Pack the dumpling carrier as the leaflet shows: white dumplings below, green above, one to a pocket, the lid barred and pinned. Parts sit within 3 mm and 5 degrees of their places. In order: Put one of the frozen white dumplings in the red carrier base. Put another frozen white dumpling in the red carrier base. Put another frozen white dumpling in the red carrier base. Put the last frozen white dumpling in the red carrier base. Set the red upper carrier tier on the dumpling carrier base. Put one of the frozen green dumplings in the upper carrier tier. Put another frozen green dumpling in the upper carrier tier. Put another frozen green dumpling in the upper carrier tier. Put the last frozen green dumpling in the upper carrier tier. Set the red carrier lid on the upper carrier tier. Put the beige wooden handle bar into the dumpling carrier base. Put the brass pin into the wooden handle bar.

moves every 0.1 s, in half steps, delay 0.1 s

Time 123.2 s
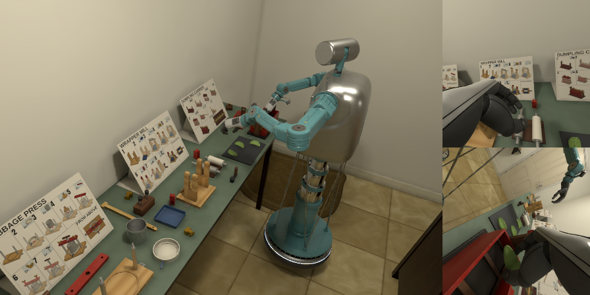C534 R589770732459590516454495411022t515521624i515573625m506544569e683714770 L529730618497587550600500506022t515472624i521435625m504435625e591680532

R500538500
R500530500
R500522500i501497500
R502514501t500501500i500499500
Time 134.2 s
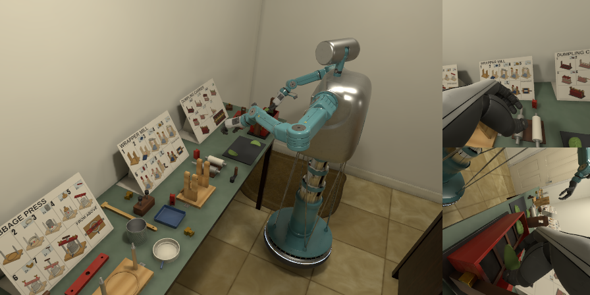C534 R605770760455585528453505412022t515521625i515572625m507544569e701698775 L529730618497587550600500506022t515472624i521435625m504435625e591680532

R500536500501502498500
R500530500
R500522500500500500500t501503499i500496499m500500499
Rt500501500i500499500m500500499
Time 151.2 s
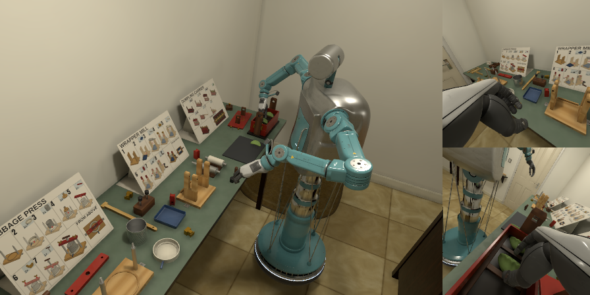C534 R593776740518597482453493412025t515519624i515575626m507543573e635682749 L538730524474587543586500552022t515472624i521435625m504435625e633680477

R497500496488500505500
R499500497494500504500
hold
R500500500
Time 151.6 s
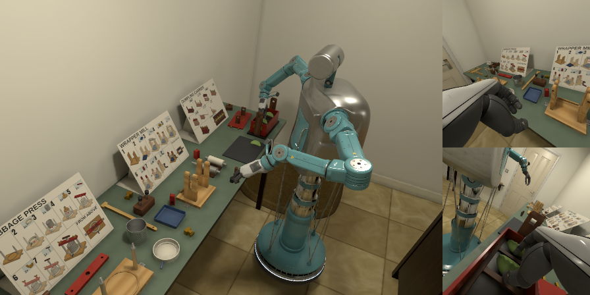C534 R592776739515596477453486413025t515519624i515575626m507543574e634683749 L538730524474587543586500552022t515472624i521435625m504435625e633680477

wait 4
R503500499
hold
hold
hold
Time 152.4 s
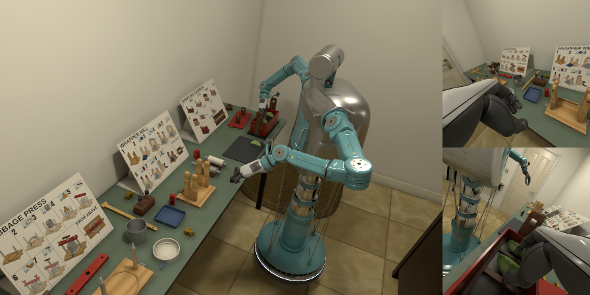C534 R592776739515596477453486413025t515519624i515575626m507543574e634683749 L538730524474587543586500552022t515472624i521435625m504435625e633680477

R498500499
R497500496
R497500496
hold
hold
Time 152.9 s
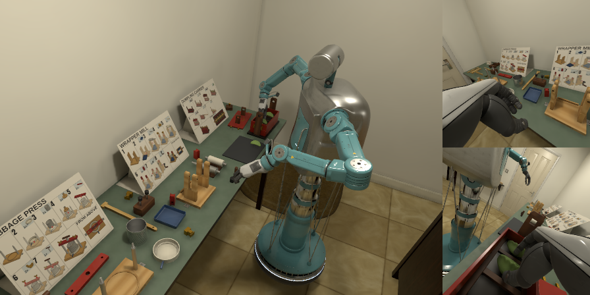C534 R592776739515596477453486413025t515519624i515575626m507543574e634683749 L538730524474587543586500552022t515472624i521435625m504435625e633680477

hold
R501484503
R503464504t500497500i500502500
R501442503i500503500
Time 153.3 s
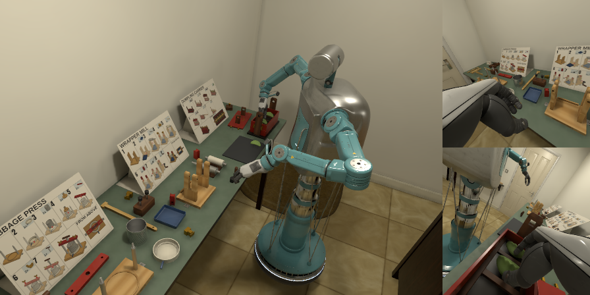C534 R592773739515596477453486413025t515519624i515575626m507543574e636681749 L538730524474587543586500552022t515472624i521435625m504435625e633680477

R497424496t500497500
R492412480
R486410462e555482494
R479422438
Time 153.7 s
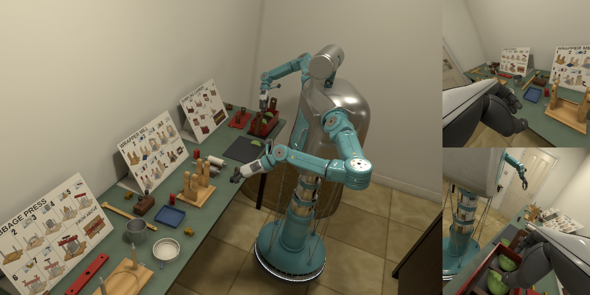C534 R591758737515596477453487413029t515516624i515578626m507543574e645677748 L538730524474587543586500552022t515472624i521435625m504435625e633680477

R473440420
R469460406
R468476399
R470490395
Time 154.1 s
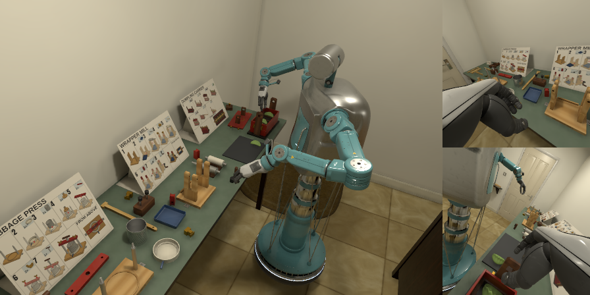C534 R584746716515596478453487413029t515516624i515578626m507543574e650675748 L538730524475587543586500552022t515472624i521435625m504435625e633680477

R471496396
R471502396
R471508396
R471512396
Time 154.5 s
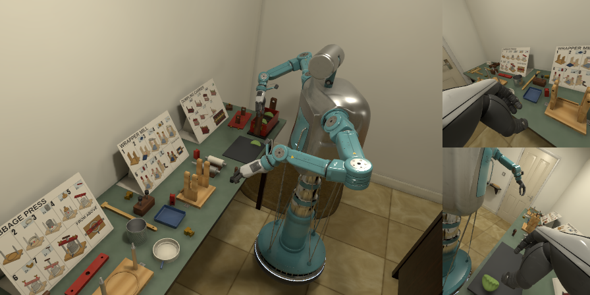C534 R578746694515596477453487413029t515516624i515578626m507543574e641677749 L538730524474587543586500552022t515472624i521435625m504435625e633680477

R474514395
R474516395
R474518395
R476518396
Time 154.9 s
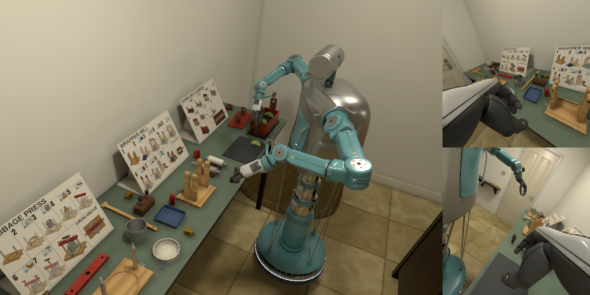C534 R572750672515596477453487412029t515516624i515578626m507543574e625683748 L538730524474587543586500552022t515472624i521435625m504435625e633680477

R478520397e407528476
R479522395e403528467
R478522397
R480526396
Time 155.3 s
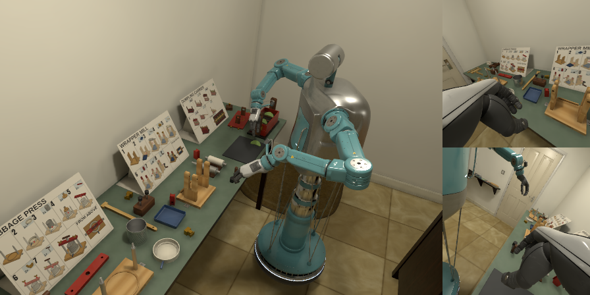C534 R568753653515596477454487412029t515516624i515578626m507543574e610687744 L538729524474587543586500552022t515472624i521435625m504435625e633680477

R479528398
R481528399
R483528404
R489528423
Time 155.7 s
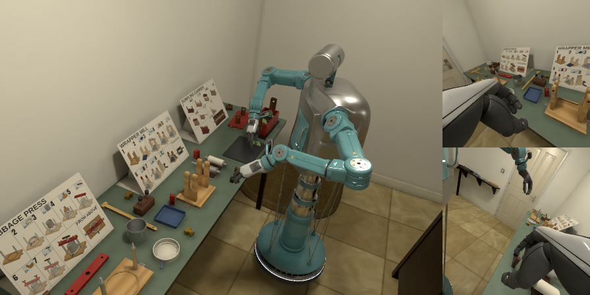C534 R564760628516596477454487412029t515516624i515578626m507543574e588699727 L538730524475587543586500552022t515472624i521435625m504435625e633680477

R494526445
R496514471
hold
hold
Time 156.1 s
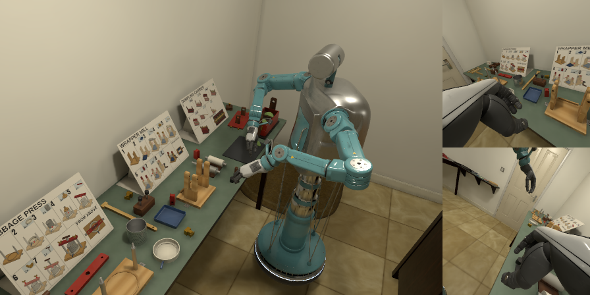C534 R563763621515596477453486413029t515516624i515578626m507543574e584704721 L538730524474587543586500552022t515472624i521435625m504435625e633680477

R499502502
B500499499
B498495496
B496486489
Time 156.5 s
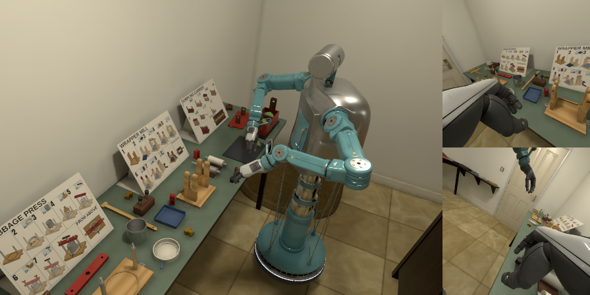C534 R563764621515596477453486413029t515516624i515578626m507543574e584704722 L537730525475587543586500551022t515472624i521435625m504435625e633680478

B492475480
B489466472
B486457465
B484450460
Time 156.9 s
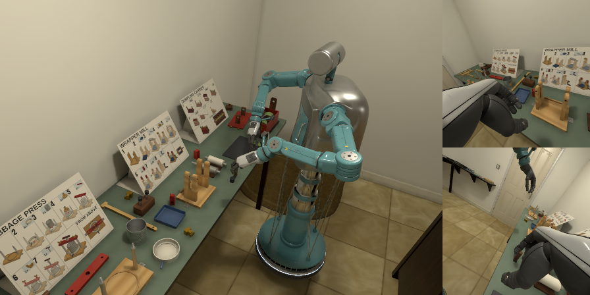C534 R567764639513596476447486416029t515516624i515578626m507543574e593704735 L535730544478587545589500545022t515472624i521435625m504435625e628680488

B481445455
B480441451
B479439449
B478438449
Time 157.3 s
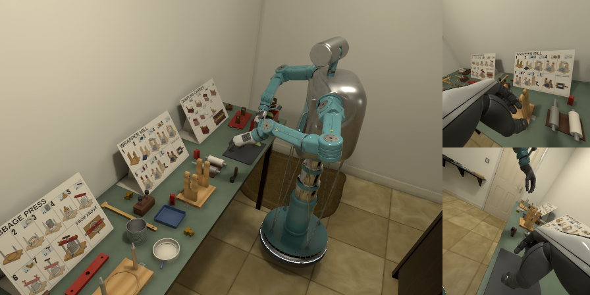C534 R582764680509596474434486426029t515516624i515578626m507543574e626704773 L536730592485587548595500530022t515472624i521435625m504435625e618680524

B478438449
B480441451
B481445454
B483450459
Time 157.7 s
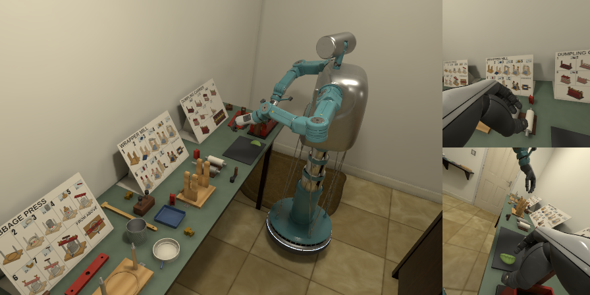C534 R603764716505596473424486437029t515516624i515578626m507543574e660704801 L543729636492587549599500516022t515472624i521435625m504435625e614680556

B486457465
B489466472
B492475479
B495484486
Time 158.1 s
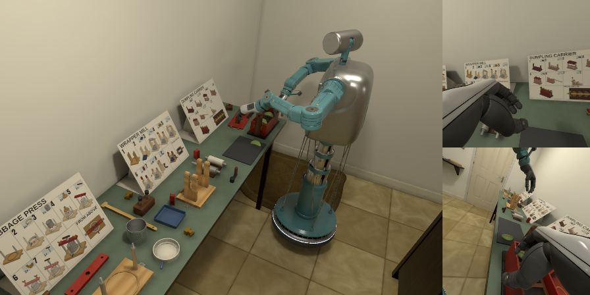C534 R618764736503596472418486444029t515516624i515578626m507543574e682704815 L551729661497587550600500507022t515472624i521435625m504435625e614680576

hold
hold
hold
hold
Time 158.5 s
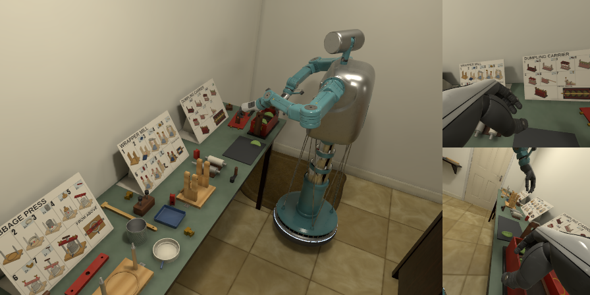C534 R619764737502596472418486445029t515516624i515578626m507543574e685704816 L552730663497587550600500506022t515472624i521435625m504435625e614680578

hold
hold
hold
hold
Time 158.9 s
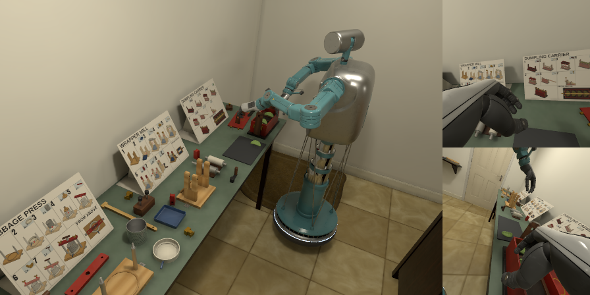C534 R619764737503596473418486445029t515516624i515578626m507543574e685704816 L552730663497587550600500506022t515472624i521435625m504435625e614680577

R494504481505498503500
R486510462511492505500
R473520437519486512500
R462526420528482516500
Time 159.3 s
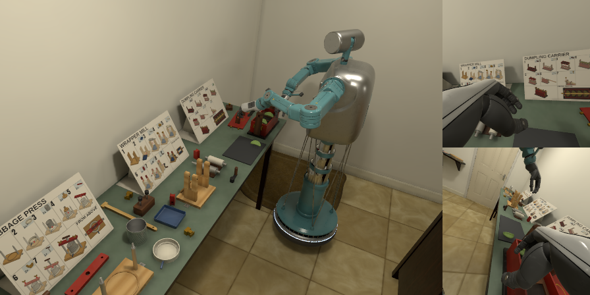C534 R617765732501598478420487441029t515516624i515578626m507543574e681706814 L552730663497587550600500506022t515472624i521435625m504435625e614680577

R453530410534478521500
R448534407538474528500
R445536410538470532500e416522404
R442536415538470535500e427514401
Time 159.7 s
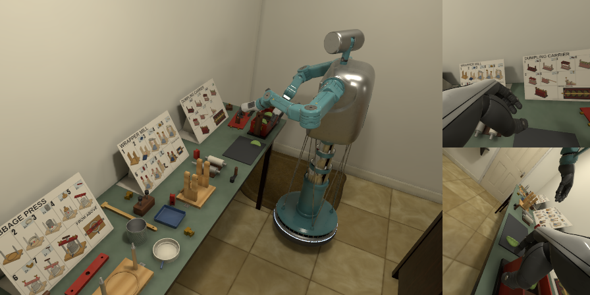C534 R604773712483598505436493423029t515516624i515578626m507543574e659715793 L552730663497587550600500506022t515472624i521435625m504435625e614680577

R436536421536472536500e438512400
R432538426530474533500
R427538437526478529500
R428534448520482523500e487524415
